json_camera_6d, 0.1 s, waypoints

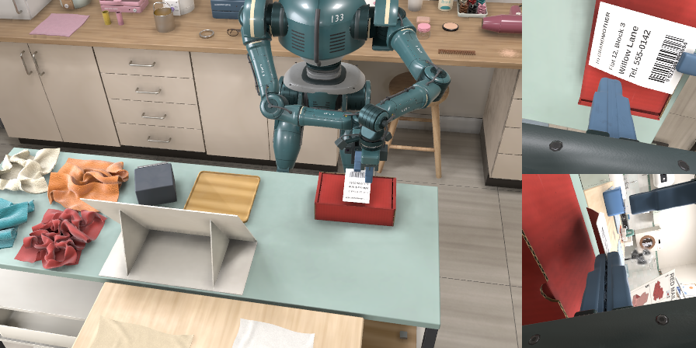R 290 -15 1741, -17 72 -67, -8 -69 -72, 0. L 307 11 1650, 6 76 65, 18 -65 74, 0. Base. Camera 1273, -6 -75 -66
{"right": {"position": [0.290, -0.015, 1.741], "rotation": [0.981, 0.071, -0.179, -0.082, -0.686, -0.723], "gripper": 0.000}, "left": {"position": [0.307, 0.011, 1.650], "rotation": [-0.981, -0.071, 0.182, 0.185, -0.646, 0.741], "gripper": 0.000}, "base": [0.000, 0.000, 0.000]}

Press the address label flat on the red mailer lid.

{"right": {"position": [0.289, -0.014, 1.741], "rotation": [0.981, 0.070, -0.178, -0.082, -0.686, -0.723], "gripper": 0.000}, "left": {"position": [0.307, 0.011, 1.650], "rotation": [-0.981, -0.074, 0.180, 0.185, -0.642, 0.744], "gripper": 0.000}, "base": [0.000, 0.000, 0.000]}
